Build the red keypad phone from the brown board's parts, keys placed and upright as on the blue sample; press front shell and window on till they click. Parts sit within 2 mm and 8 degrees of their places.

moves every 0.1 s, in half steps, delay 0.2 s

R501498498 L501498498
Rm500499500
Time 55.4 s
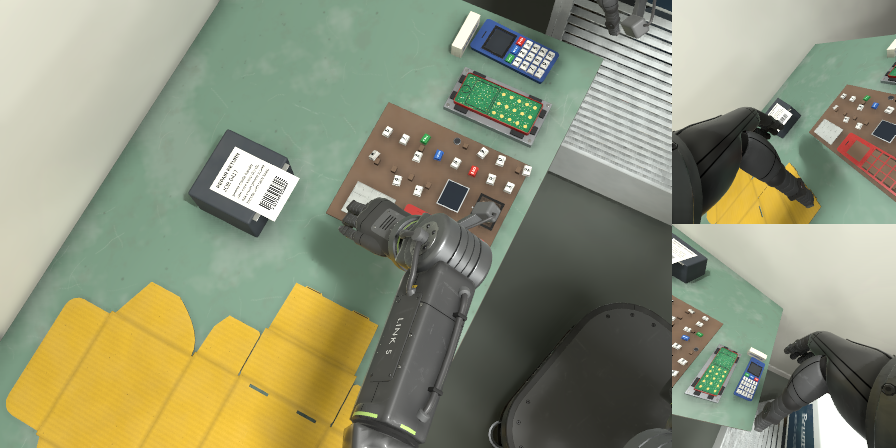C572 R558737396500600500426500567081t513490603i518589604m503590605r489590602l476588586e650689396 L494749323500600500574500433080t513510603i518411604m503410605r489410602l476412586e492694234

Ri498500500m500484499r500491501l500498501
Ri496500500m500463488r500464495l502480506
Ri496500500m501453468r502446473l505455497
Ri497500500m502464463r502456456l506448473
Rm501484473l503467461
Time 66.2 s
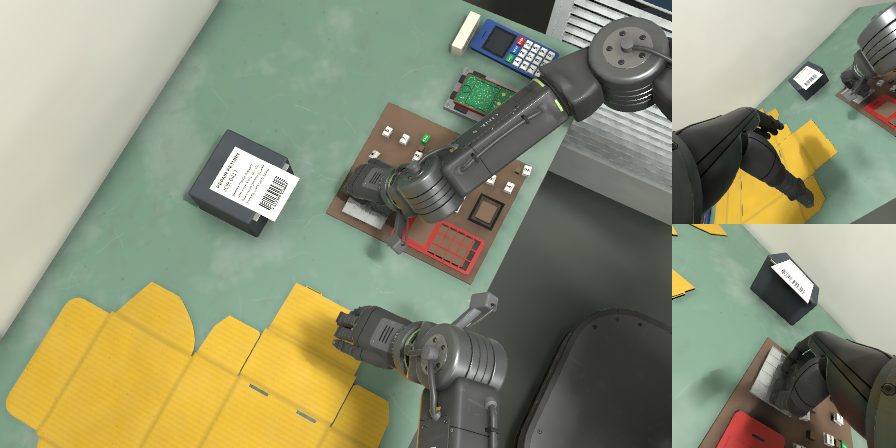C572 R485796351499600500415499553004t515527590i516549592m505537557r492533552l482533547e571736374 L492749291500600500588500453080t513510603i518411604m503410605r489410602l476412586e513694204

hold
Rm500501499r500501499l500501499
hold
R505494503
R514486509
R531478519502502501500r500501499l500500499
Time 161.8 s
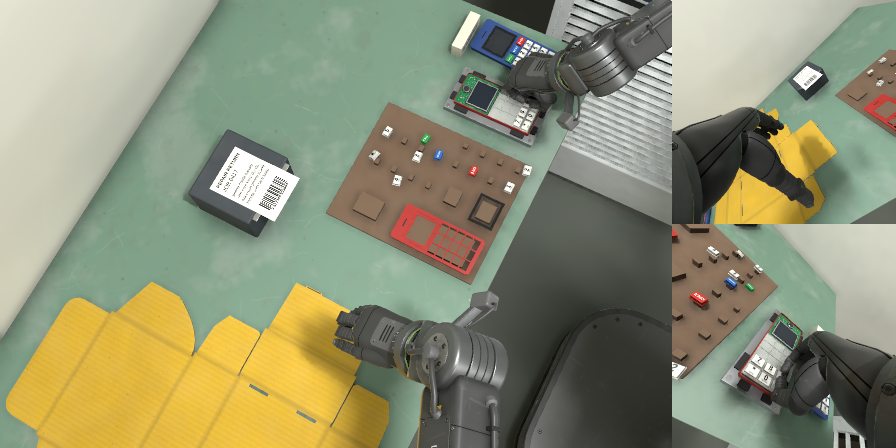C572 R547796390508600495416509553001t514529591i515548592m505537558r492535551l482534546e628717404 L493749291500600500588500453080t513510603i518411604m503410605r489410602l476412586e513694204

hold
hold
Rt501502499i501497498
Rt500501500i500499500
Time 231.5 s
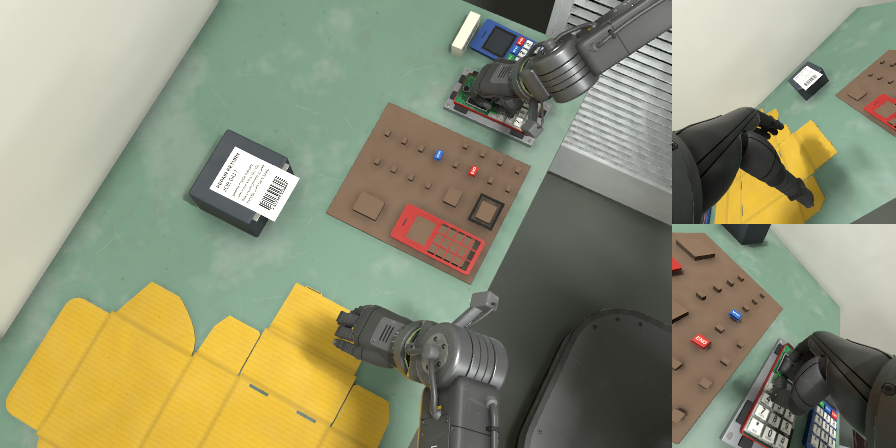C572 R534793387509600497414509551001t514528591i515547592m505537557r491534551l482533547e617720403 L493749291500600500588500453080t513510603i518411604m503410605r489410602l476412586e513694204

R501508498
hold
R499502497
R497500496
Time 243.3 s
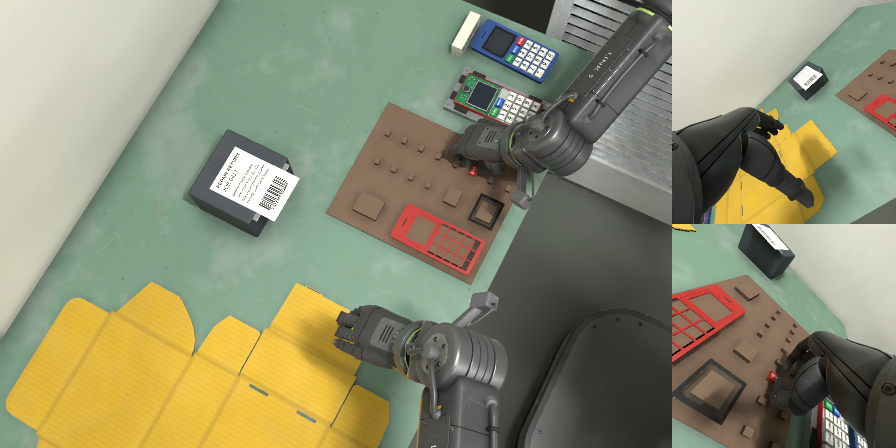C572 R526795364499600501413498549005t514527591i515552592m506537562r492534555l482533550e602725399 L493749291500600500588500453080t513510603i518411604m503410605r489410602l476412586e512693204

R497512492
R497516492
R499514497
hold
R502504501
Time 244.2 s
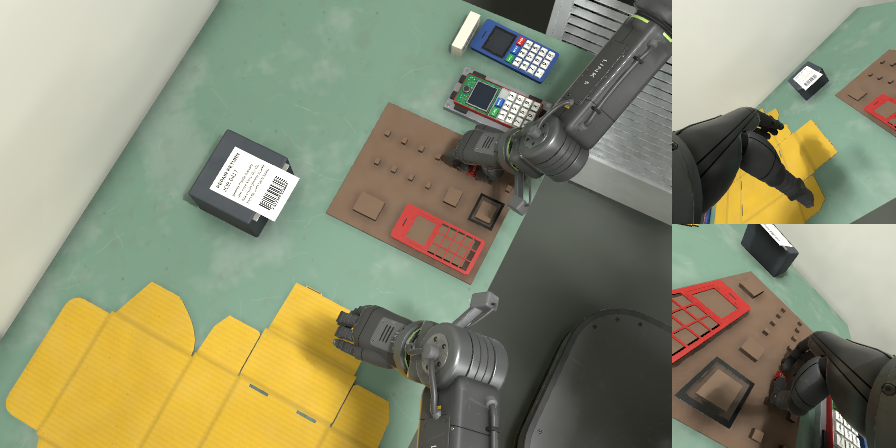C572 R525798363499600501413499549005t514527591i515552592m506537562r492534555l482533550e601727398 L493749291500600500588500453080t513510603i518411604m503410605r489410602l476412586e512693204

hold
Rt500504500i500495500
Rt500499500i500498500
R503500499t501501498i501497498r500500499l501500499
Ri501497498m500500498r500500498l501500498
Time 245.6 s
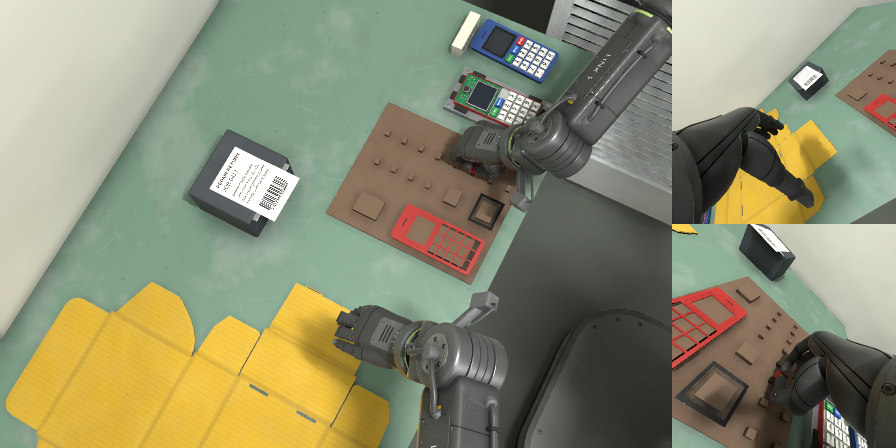C572 R525795363499600501413498549001t515529590i516547592m506537557r492535551l482533546e601725398 L493749291500600500588500453080t513510603i518411604m503410605r489410602l476412586e512693204

hold
hold
R504488506e501484503
R507478517499500497500e510478507
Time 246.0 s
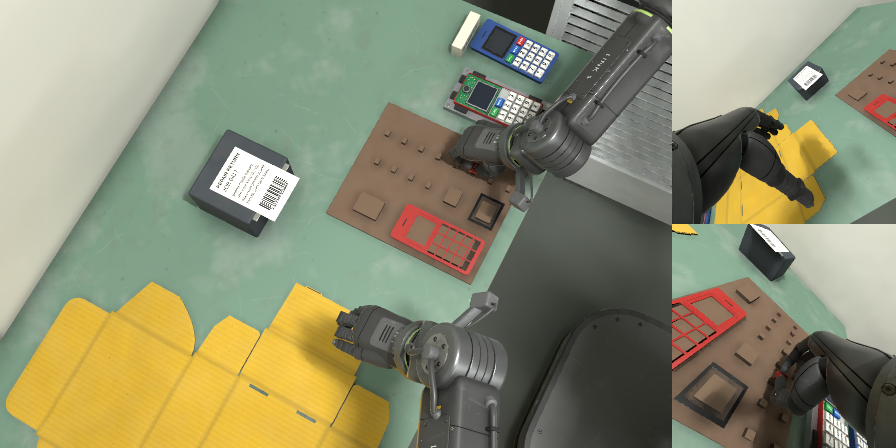C572 R525794363499600501413498549001t515529590i516547592m506537557r492535551l482533546e601725398 L493749291500600500588500453080t513510603i518411604m503410605r489410602l476412586e512693204

R518472537498502495500
R525472559497502492500
R535478579497502492500
R539484594498502490500
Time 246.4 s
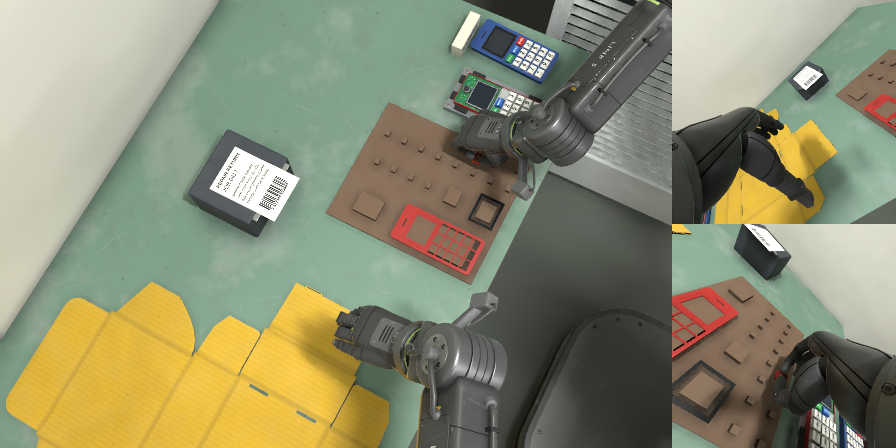C572 R527791368501600500413501550001t515529590i516547592m506537557r492535551l482533546e603722399 L492749291500600500588500453080t513510603i518411604m503410605r489410602l476412586e512694204

R543494600498502490500e566480516
R540502597500504491500
R535512581499502493500
R528520562500502496500
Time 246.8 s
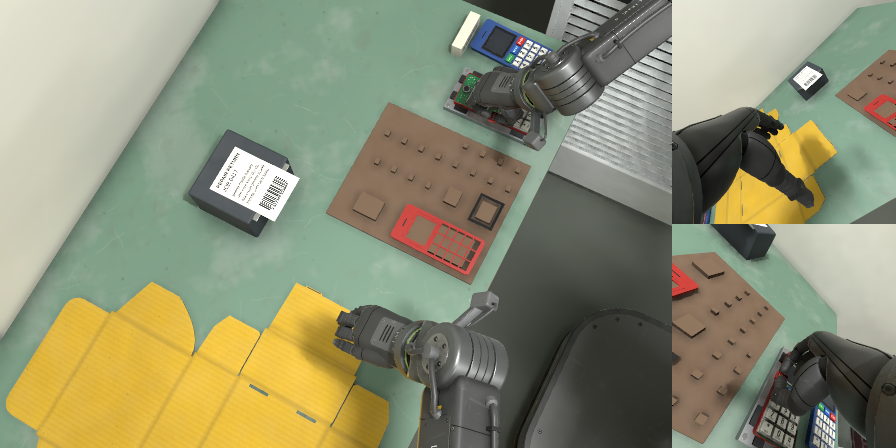C572 R534789384506600498414506550001t515529590i516547592m506537557r492535551l482533546e615719403 L493749291500600500588500453080t513510603i518411604m503410605r489410602l476412586e513694204

R519524540
R512524521
R505520507
R504516502
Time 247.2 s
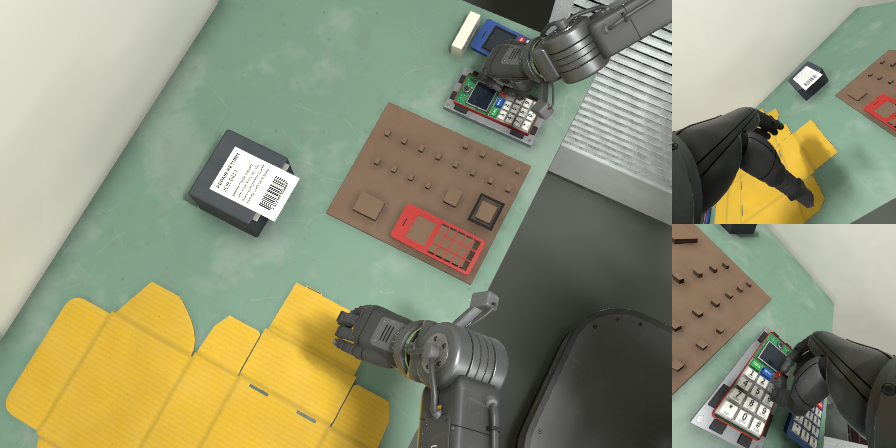C572 R538792394509600498415509551001t515529590i516547592m506537557r492535551l482533546e622719404 L493749291500600500588500453080t513510603i518411604m503410605r489410602l476412586e512693204

R503510499
R504506497
R502504496
R497502496
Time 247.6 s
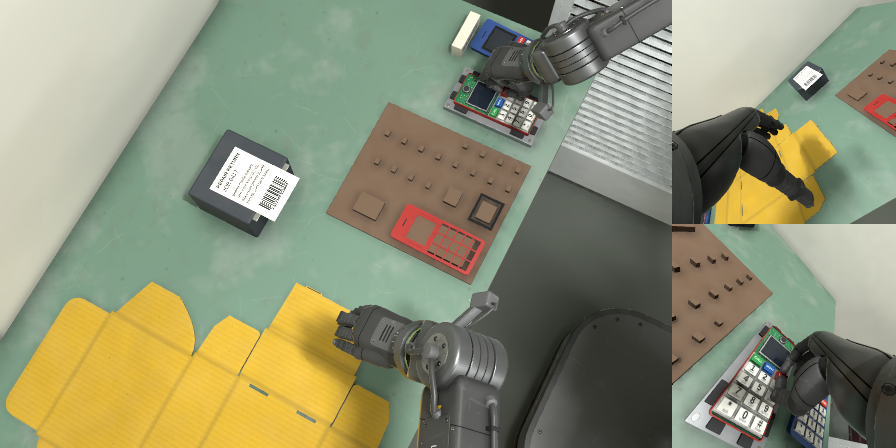C572 R539795395509600498415509551001t515529590i516547592m506537557r492535551l482533546e622720404 L493749291500600500588500453080t513510603i518411604m503410605r489410602l476412586e512693204

R495500496
hold
hold
hold
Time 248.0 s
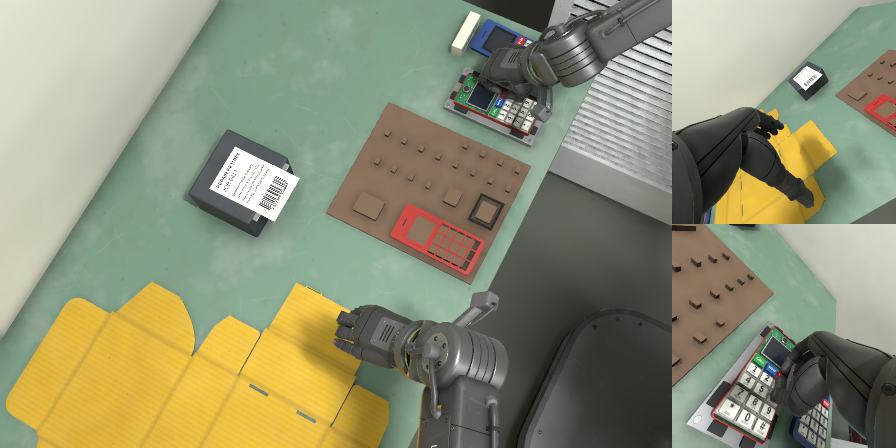C572 R538796395509600498415509551001t515529590i516547592m506537557r492535551l482533546e622720404 L493749291500600500588500453080t513510603i518411604m503410605r489410602l476412586e512693204

R499500497
hold
hold
hold
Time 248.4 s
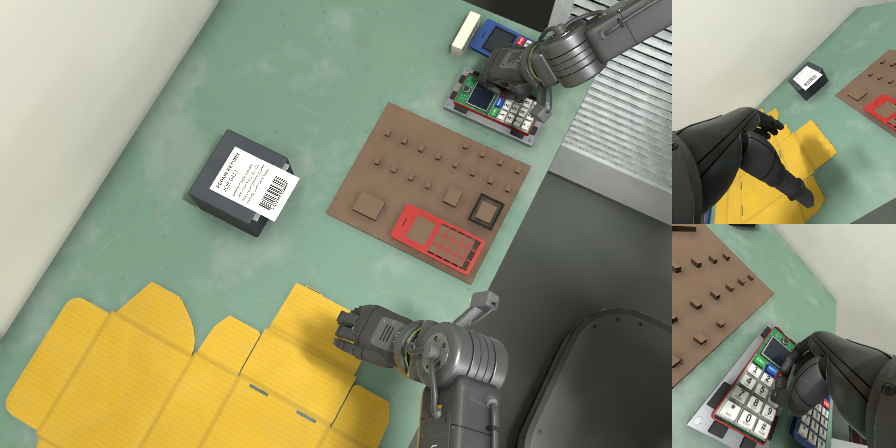C572 R538796395509600498415509551001t515529590i516547592m506537557r492535551l482533546e621720404 L493749291500600500588500453080t513510603i518411604m503410605r489410602l476412586e512693204

Rt500502500
Rt500501500i500499500
Rt500499500i500501500
Rt500498500i500502500
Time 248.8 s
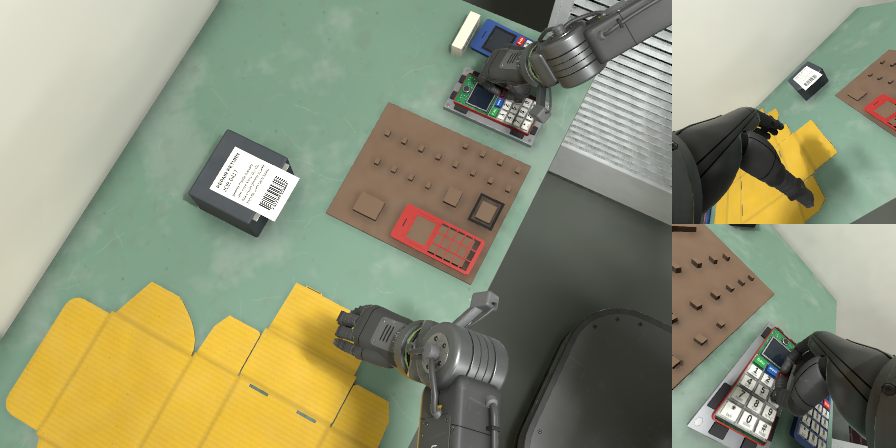C572 R538796395509600498415509551001t514529590i516547592m506537557r492535551l482533546e621720404 L493749291500600500588500453080t513510603i518411604m503410605r489410602l476412586e512693204

Rt500497500i500503500
R503498499
hold
hold
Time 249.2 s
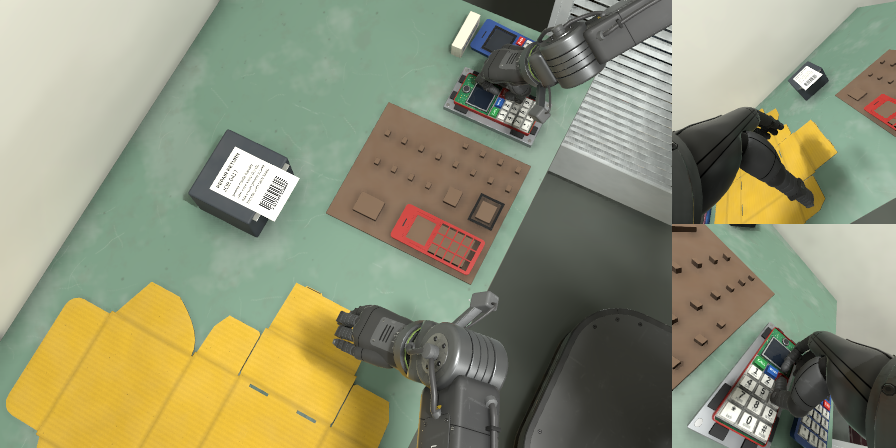C572 R538796395509600498415509551004t514527590i516550592m506537557r492535551l482533546e621720404 L493749291500600500588500453080t513510603i518411604m503410605r489410602l476412586e512693204

Rt500501500i499502500m500500502r500500501l500500501
R501492498m500500503r500499502
R501486498t500499500i499503500m500500504r500499503
R498480490497500501500t500493501i499508500l500500501
R493480477t499488501i499511499r500500502l500500501
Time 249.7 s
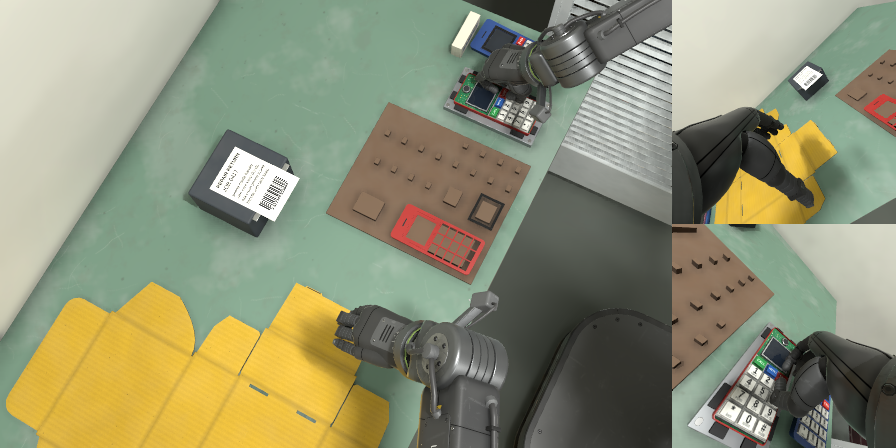C572 R538795395509600498415509551005t514527590i515552592m506537559r492534552l482533547e621720404 L493749291500600500588500453080t513510603i518411604m503410605r489410602l476412586e512693204

R483480456497500505500m500500501l500500501
R473482436497500507500r500500501l500500501e462494495
R466486417497500507500t500498499l500500501e449502491
R461490406495500506500e435504487
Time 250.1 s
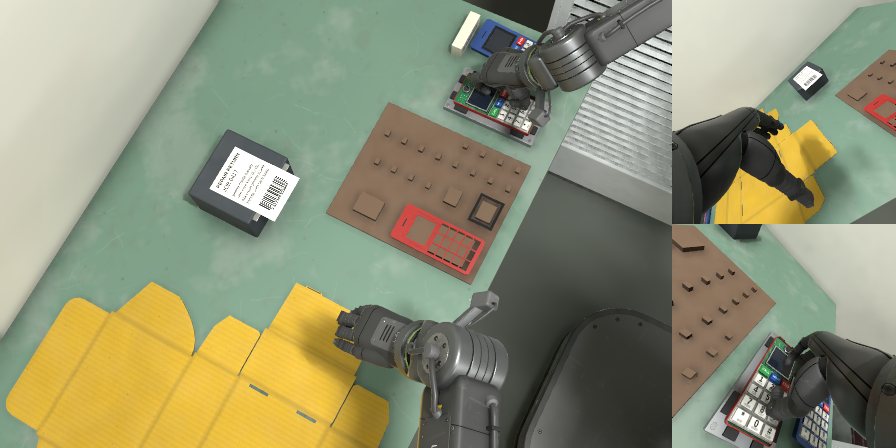C572 R536792390507600497415508551022t514516591i514563591m506537562r492534555l482533548e621720404 L493749291500600500588500453080t513510603i518411604m503410605r489410602l476412586e512693204

R458494398495500506500
R457496395494500508500l501499501
R457498395496500509500
R457500395496500509500
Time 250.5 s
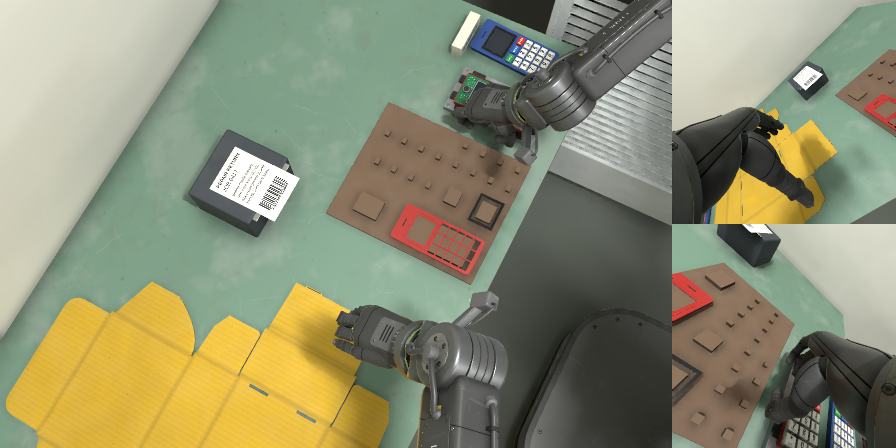C572 R528791373503600494414506551023t514515590i514563591m506537562r492534555l482533549e610720402 L493749291500600500588500453080t513510603i518411604m503410605r489410602l476412586e513694204

R459504396496500509500e421520462
R458506398494500508500e422518458
R460510403494500508500
R463514409494498508500
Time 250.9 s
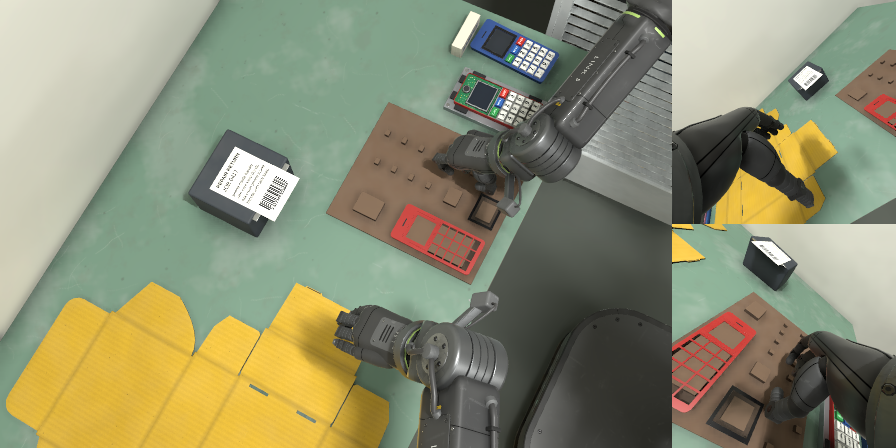C572 R520791355498600491414503551023t514515590i514563591m506537562r492534555l482532550e597724397 L493749291500600500588500453080t513510603i518411604m503410605r489410602l476412586e513694204

R471516426
R479516446497500505500
R487516467
R493514481
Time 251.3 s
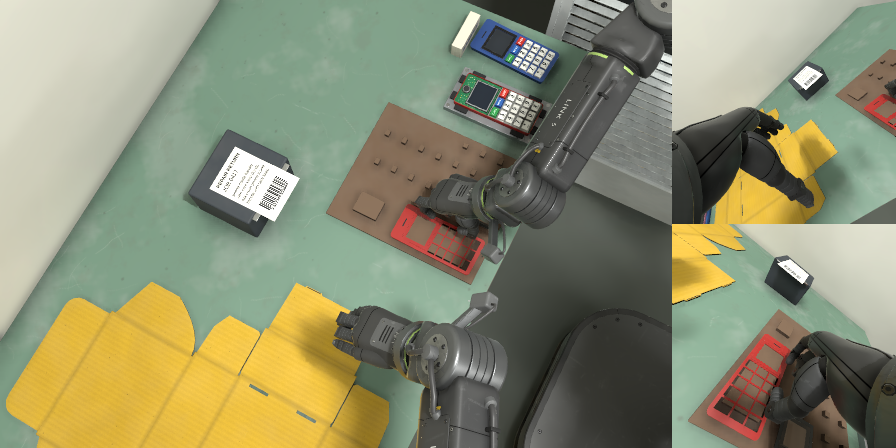C572 R513794340495599488414501551023t514515590i514563591m506537562r492534555l482532550e585728389 L492749291500600500588500453080t513510603i518411604m503410605r489410602l476412586e512694204

hold
hold
R503500499
hold
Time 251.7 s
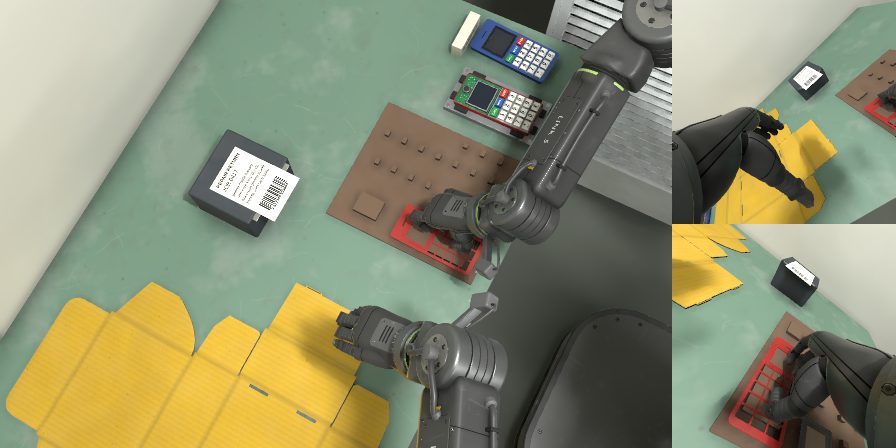C572 R512796336493599488414500551023t514515590i514563591m506537562r492534555l482532550e582731386 L492749291500600500588500453080t513510603i518411604m503410605r489410602l476412586e512694204

hold
hold
hold
R504498502
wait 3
R502506501
R501512498e497504496
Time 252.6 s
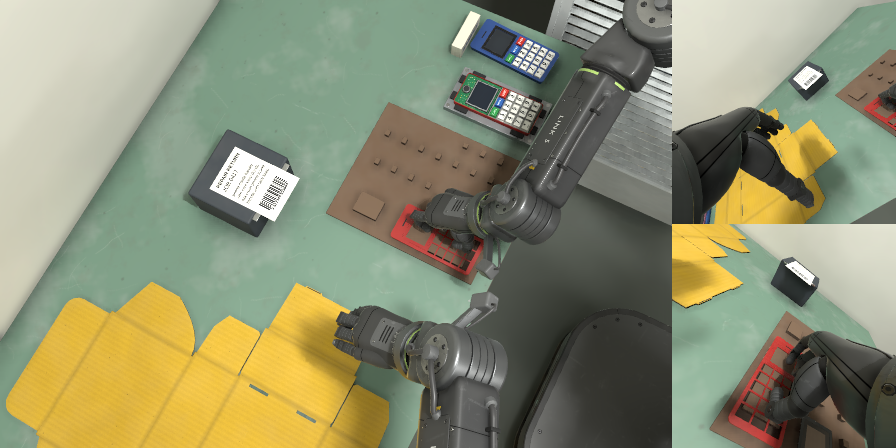C572 R512796336493599488414500551023t514515590i514563591m506537562r492534555l482532550e582731386 L493749291500600500588500453080t513510603i518411604m503410605r489410602l476412586e513694204

R501516498e495502496
R501514498
R501510498
hold
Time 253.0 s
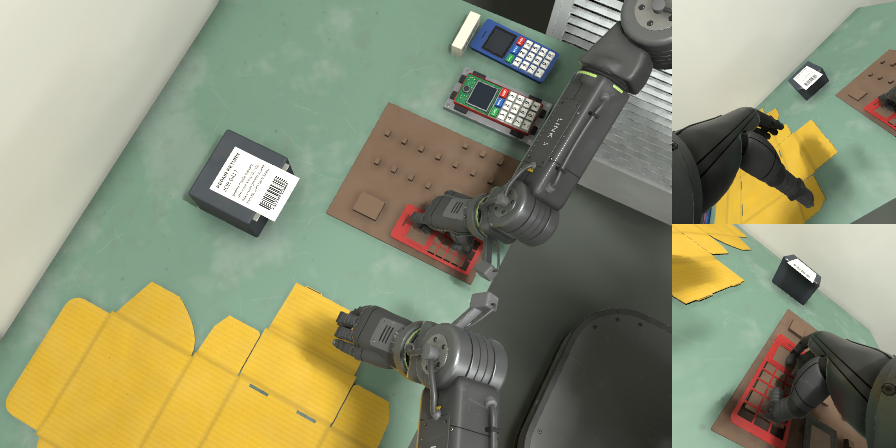C572 R512798336493599488414500551023t514515590i514563591m506537562r492534555l482532550e582732385 L492749291500600500588500453080t513510603i518411604m503410605r489410602l476412586e512693204

hold
hold
Rt500504500i500495500
hold
hold
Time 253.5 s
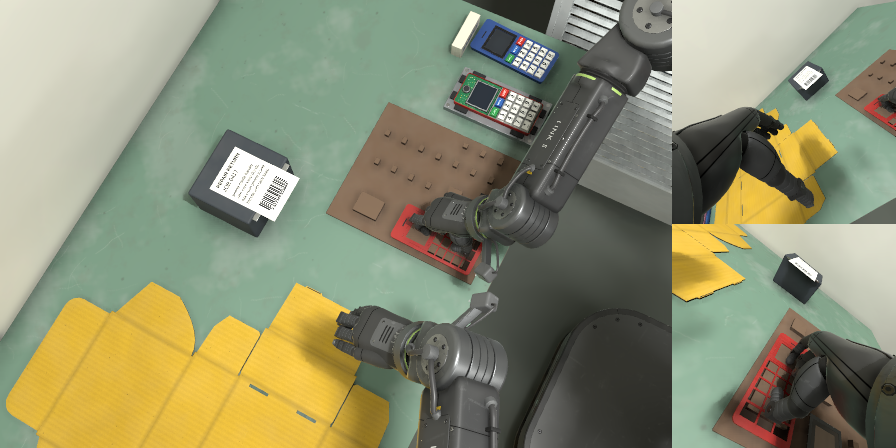C572 R512799336493599488414500551023t514515590i514563591m506537562r492534555l482532550e581732385 L493749291500600500588500453080t513510603i518411604m503410605r489410602l476412586e512693204

hold
Rt500501500i500498500
Rt500503499i501496499m500500497r500500498l500500498
R502498501
R504494502t500504499i501495499r500500497
R504486502m500500497l501500498
R502476501r500500498
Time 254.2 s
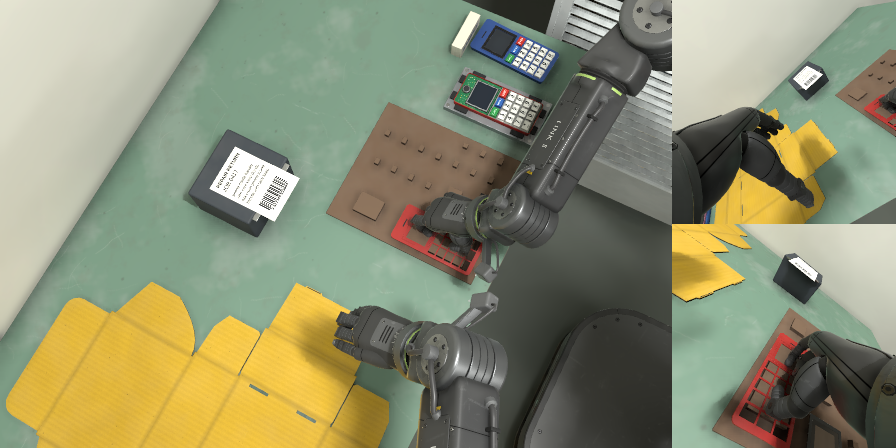C572 R512799336493599488414500551018t514518591i514560592m506537560r492533554l482533549e581732385 L493749291500600500588500453080t513510603i518411604m503410605r489410602l476412586e512693204

R503476499m500500497r500500498l501500498
R503482499
Rm500500498r500500498l500500498
hold
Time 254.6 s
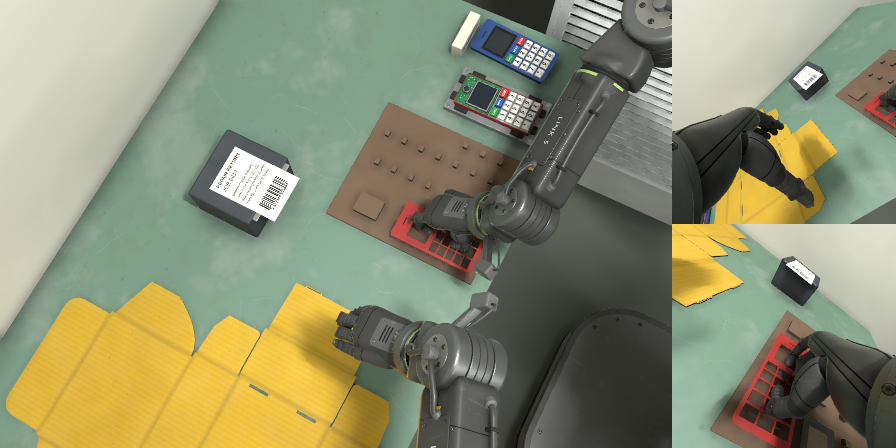C572 R512796336493599488414500551018t514518591i514560592m506537557r492533551l483533547e582731386 L492749291500600500588500453080t513510603i518411604m503410605r489410602l476412586e512693204

hold
R505490509
R510480520
R521472543499498502500
